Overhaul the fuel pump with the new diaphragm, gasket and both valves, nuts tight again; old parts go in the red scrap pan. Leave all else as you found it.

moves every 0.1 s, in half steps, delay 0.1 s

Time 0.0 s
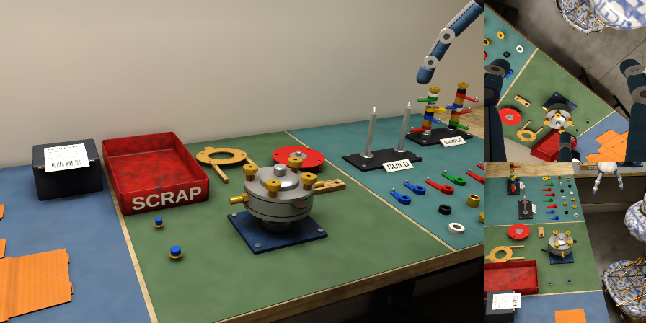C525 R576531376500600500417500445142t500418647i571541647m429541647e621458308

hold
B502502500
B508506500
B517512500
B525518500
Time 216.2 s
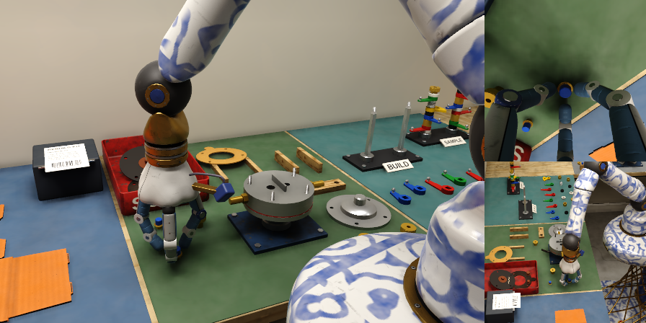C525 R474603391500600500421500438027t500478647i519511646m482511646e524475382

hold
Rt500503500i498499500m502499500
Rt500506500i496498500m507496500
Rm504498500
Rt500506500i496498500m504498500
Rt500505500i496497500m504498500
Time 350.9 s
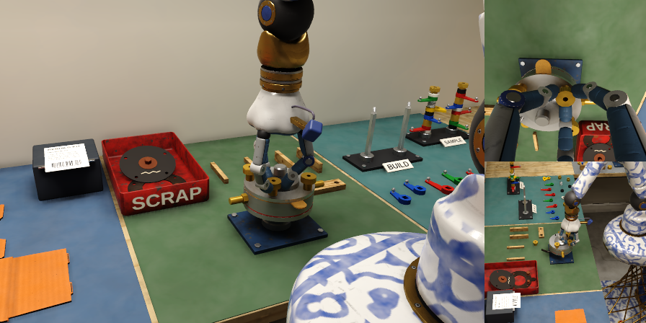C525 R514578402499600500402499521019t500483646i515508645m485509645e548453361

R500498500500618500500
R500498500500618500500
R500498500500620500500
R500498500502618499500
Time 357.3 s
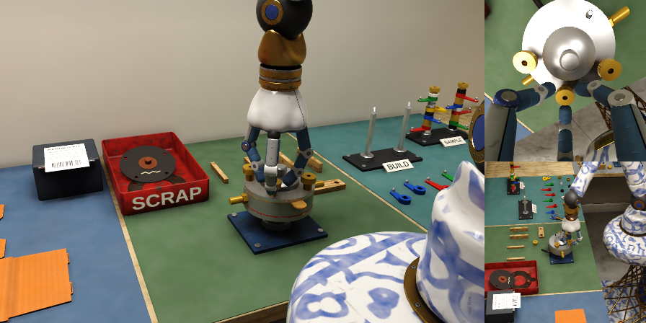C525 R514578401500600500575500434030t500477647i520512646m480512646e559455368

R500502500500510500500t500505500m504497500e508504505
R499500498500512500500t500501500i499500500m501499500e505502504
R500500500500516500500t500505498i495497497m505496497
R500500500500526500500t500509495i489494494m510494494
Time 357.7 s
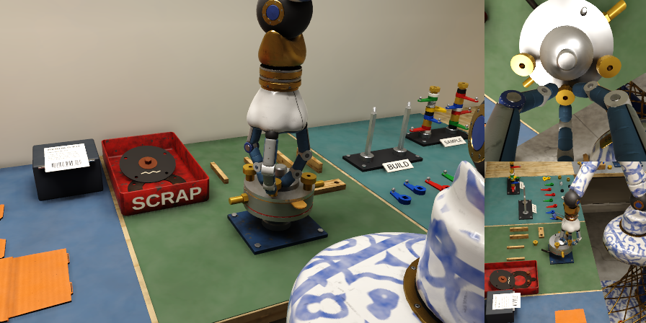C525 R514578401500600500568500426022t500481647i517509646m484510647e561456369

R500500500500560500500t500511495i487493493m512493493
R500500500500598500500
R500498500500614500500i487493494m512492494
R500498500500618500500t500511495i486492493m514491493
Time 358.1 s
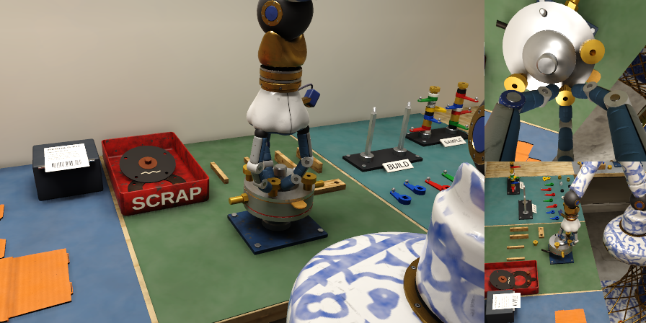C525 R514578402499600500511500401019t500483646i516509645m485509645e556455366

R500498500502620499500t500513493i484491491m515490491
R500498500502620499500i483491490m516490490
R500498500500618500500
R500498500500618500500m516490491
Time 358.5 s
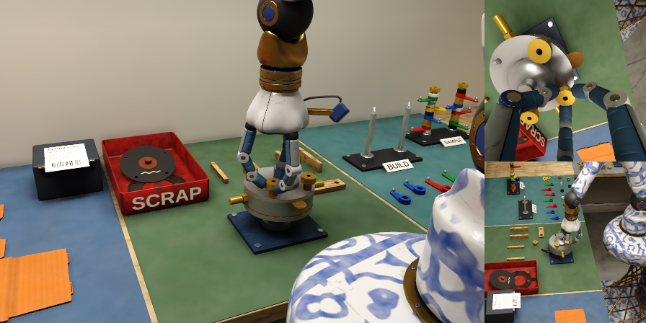C525 R514578402499600501429500429019t500483646i515509645m485509645e551453363

R500498500500618500500
R500498500500620500500
R500498500500618500500
R500498500500618500500
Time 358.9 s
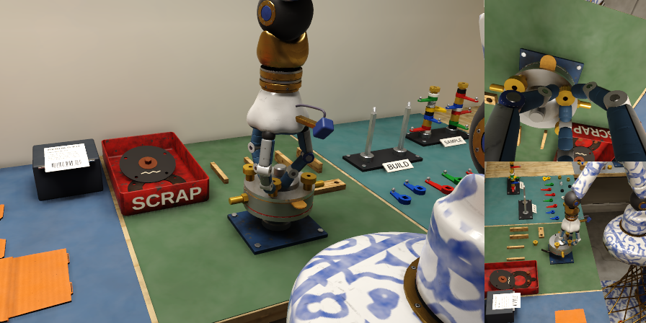C525 R514578402500600501401500510019t500483646i515508645m485509646e547453360

R500498500500618500500
R500498500500618500500
R500498500500618500500
R500498500500618500500
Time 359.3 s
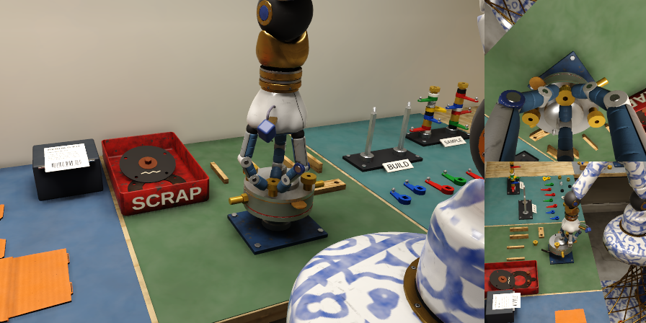C525 R514578402500600501437500577016t500484645i514508645m486508645e545453358

R500498500500618500500
R500498500500618500500
R500498500500618500500
R500498500500618500500
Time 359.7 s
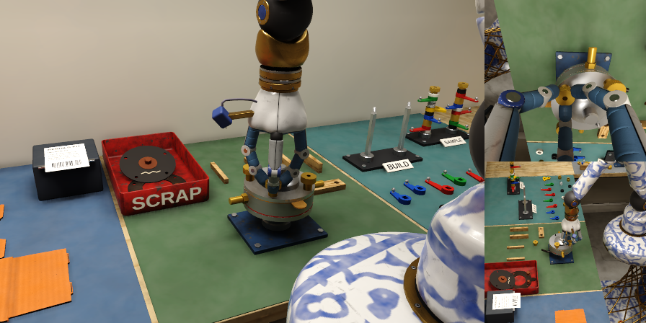C525 R514578402500600500531500595018t500483645i515508645m485509646e540453356

R500500500500618500500
R500500500500618500500
R500498500500618500500i485491491
R500498500502618499500
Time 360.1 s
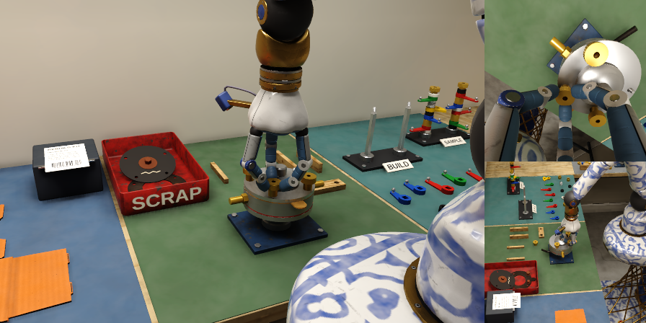C525 R514578402500600500593500536018t500483645i515508645m485509646e536453354

R500500500502618499500
R500500500500618500500
R500498500500618500500
R500500500500618500500
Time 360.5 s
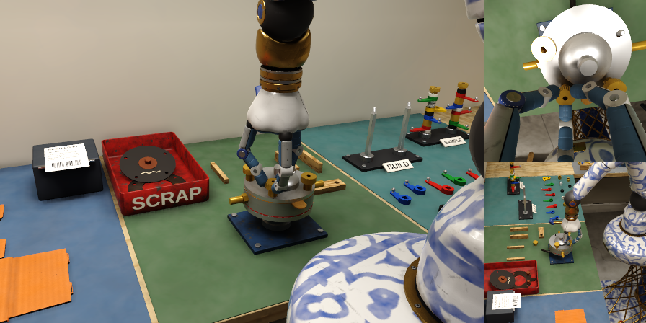C525 R514578402500600500587500450017t500483645i515507645m486509645e532454351

R500500500500618500500e468508480
R500500500500610500500e454514473
R500500500499570498500
Rt500513494m515489490
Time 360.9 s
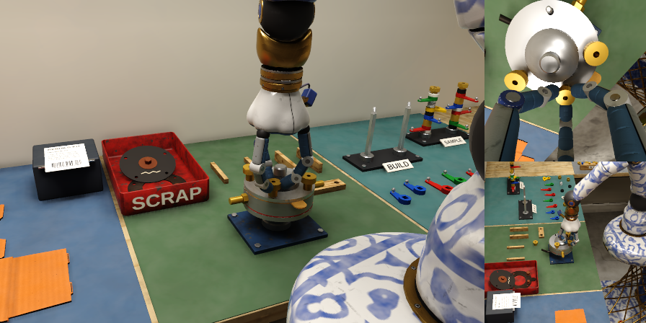C525 R514578402500600500530500405018t500483645i516508645m486509646e525456347

R500500500500504500500
hold
Ri483492491
R500500500500498500500t500510496i487494494m511491493
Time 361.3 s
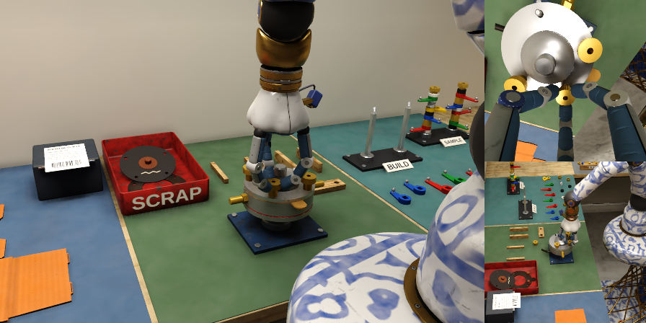C525 R514578402500600500528500404018t500483645i516508645m486509645e525456346

R500498500500494500500t500503499i496498498m504497498e494500494
R500496500500486500500t500499500i501500500m500501500e493502493
R500498500500472500500t500499500i501500500m499501500
R500498500500456500500t500498500i501500500m499501500
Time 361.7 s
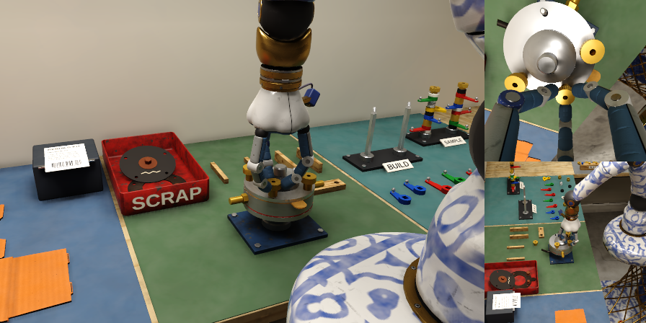C525 R514578402500600500539500408022t500481646i517509646m484510646e524456346

R500496500500426500500i501500500m499501500
R500496500500398500500t500499499i501500499
R500498500500386500500i501500499
R500498500500382500500
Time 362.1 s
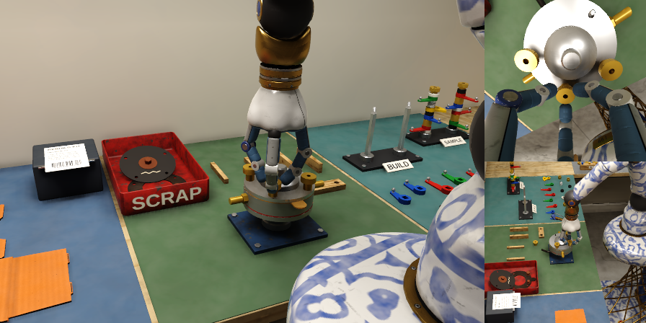C525 R514577402500600500589500454025t500480645i518509645m483510646e529454348

R501498502500382500500m499501500
R501500502501382502500t500499501i500500501m498501500
R500500500501384502500t500498501i501501501
R502500499500382500500m498501500
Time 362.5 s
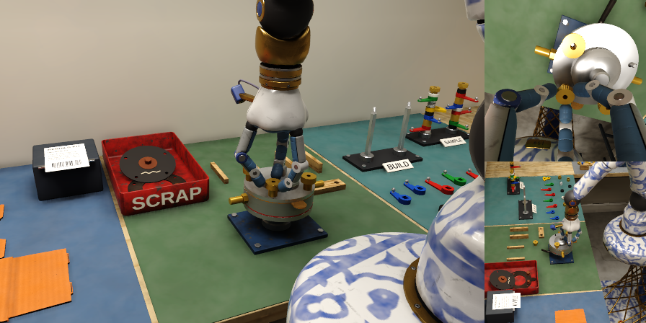C525 R514577402500600501592500540027t500478646i519510646m482511646e534453351

R500500500500384500500i501502501
R500500500498384501500t500499501
R500498500500384500500
R500498500500382500500
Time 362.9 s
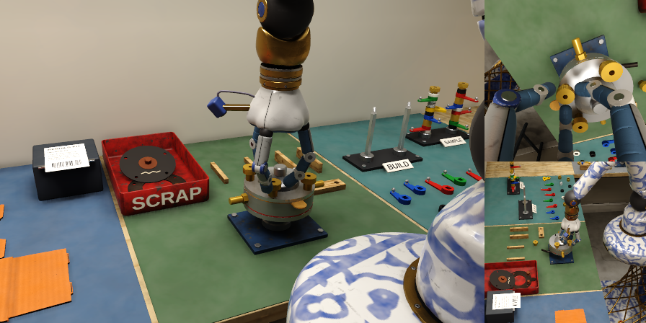C525 R514577402500600500538500592030t500477647i520511646m481512646e537453353

R500500500500382500500
R500500500500384500500
R500500500500384500500
R500500500499382498500
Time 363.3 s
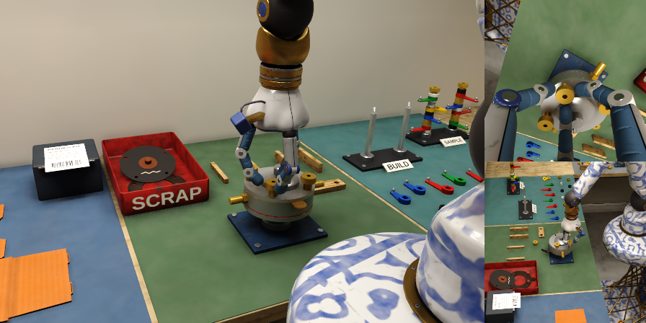C525 R514577402500600501453499588030t500477647i520511646m480512646e541452355

R500500500499384498500
R500500500500384500500
R502500499500382500500
R502500499500382500500
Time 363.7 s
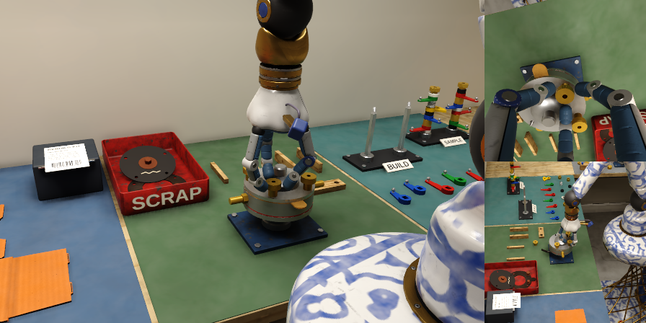C525 R514577402500600501400500509030t500477647i520511646m480512646e545452358

R500500500500384500500
R500500500500384500500
R500500500500382500500
R500500500500382500500
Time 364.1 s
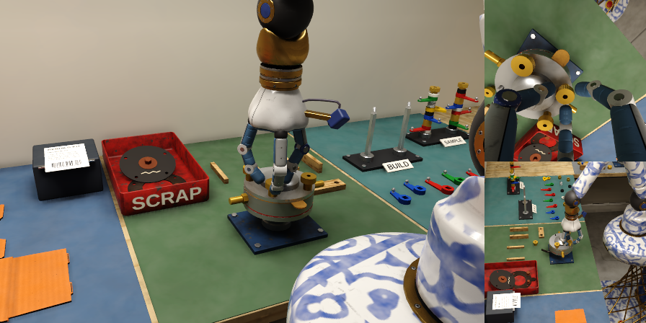C525 R514577401500600501430500429030t500477647i520511646m480512646e548453360

R500498500500382500500
R500498500500384500500
R500500500500384500500
R501500502500384500500
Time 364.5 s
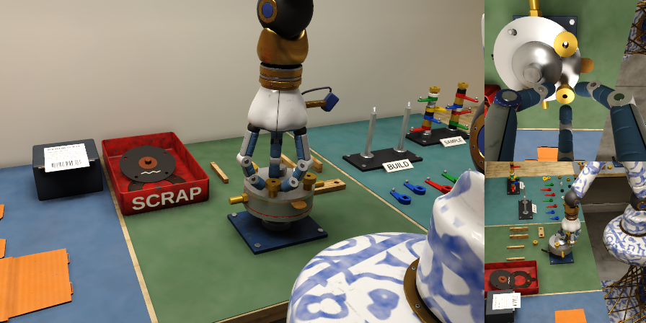C525 R514577401500600500511500401030t500477647i520511646m480512646e552453362

R500500500500384500500e529506522
R502502499500390500500e545512535
R501502502500430500500
hold
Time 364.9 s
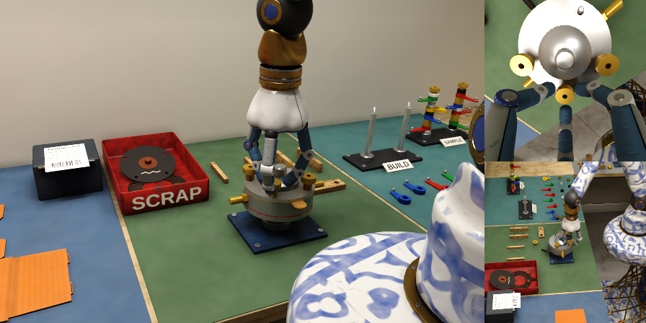C525 R514578401500600500572500431030t500477647i520511646m480512646e558455367

hold
hold
hold
hold
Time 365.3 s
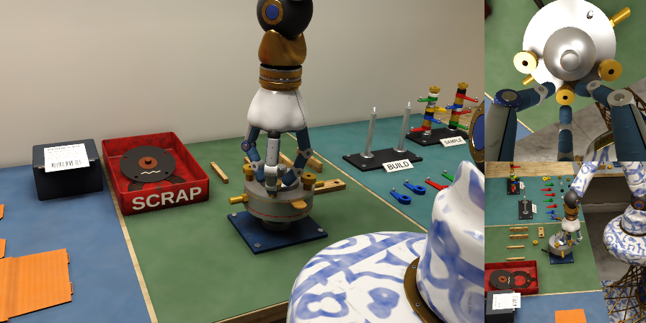C525 R514578402500600500575501434030t500477647i520511646m480512646e559455368

R499500498500504500500t500506499i496498500m503498500e507504503
R502502499500508500500e509504506
R502502499500510500500t500505500i496498500m503498501e506504506
R500500500500514500500t500499500i496498500m503498500e505502504
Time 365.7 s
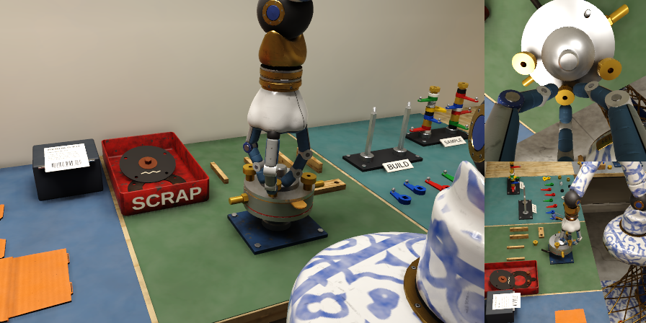C525 R514578401500600500572501430023t500481647i517510647m483511646e560456369

R500500500500516500500t500501500i499499500m500499500
R500500500500524500500t500508496i491494495m508495495
R499500498500560500500t500516493i482490490m517490490
R500500500500598500500t500520490i476488485m522486486
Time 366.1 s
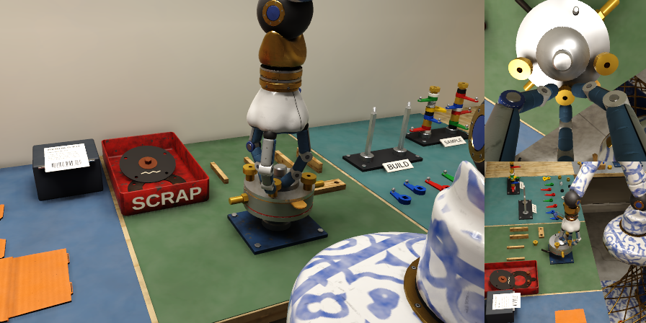C525 R514578401500600500551500414020t500482646i515508646m485510646e559455368

R500498500500614500500
R500498500500618500500
R499498498500620500500i478488486
R499498498500618500500
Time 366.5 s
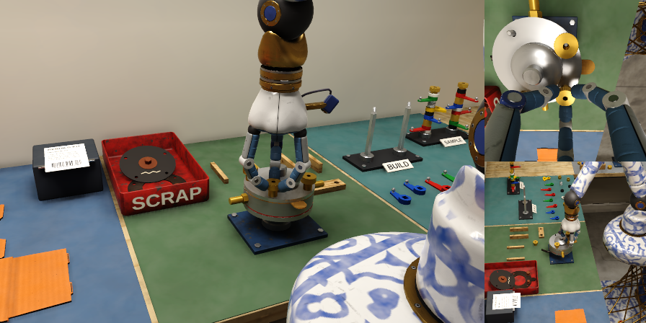C525 R514578401500600500467500406018t500483646i514509646m485509645e554454364

R500498500500618500500
R500498500500618500500
R500498500500618500500
R500498500500618500500
